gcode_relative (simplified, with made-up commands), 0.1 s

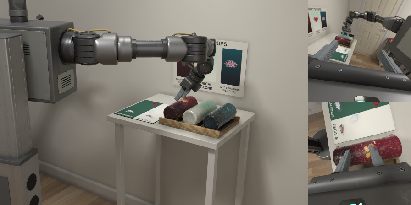R 504 -506 103, 17 54 -82, 95 -30 0, 48. L 481 95 343, -20 -98 -7, -98 20 2, 110. Base. Camera -1192 -873 640, 91 27 -31, 28 -96 1

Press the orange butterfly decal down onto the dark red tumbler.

T1 G91 G1 X0.0 Y0.2 Z-2.5
